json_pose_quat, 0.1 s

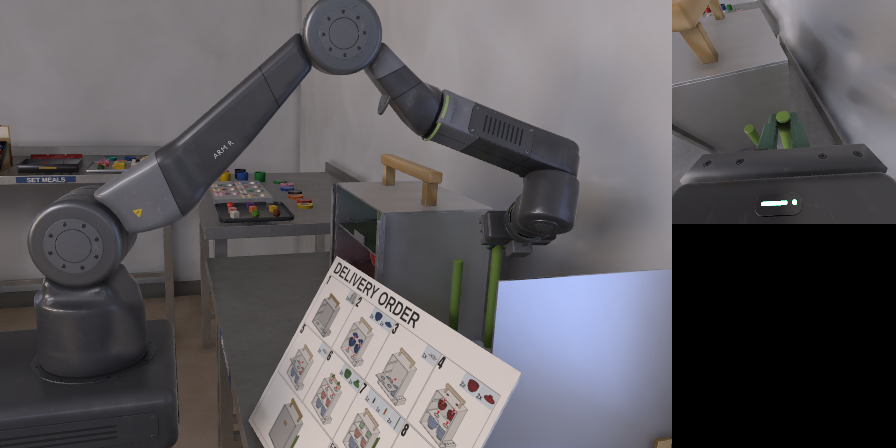R 735 59 1025, 19 85 -50, 98 -22 0, 16. Base. Camera 169 -844 1306, 27 93 -24, 96 -27 3
{"arm": {"position": [0.735, 0.059, 1.025], "rotation": [0.312, -0.675, -0.541, -0.392], "gripper": 0.016}, "base": [0.000, 0.000, 0.000]}

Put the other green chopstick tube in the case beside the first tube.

{"arm": {"position": [0.733, 0.079, 1.022], "rotation": [0.327, -0.653, -0.568, -0.379], "gripper": 0.000}}
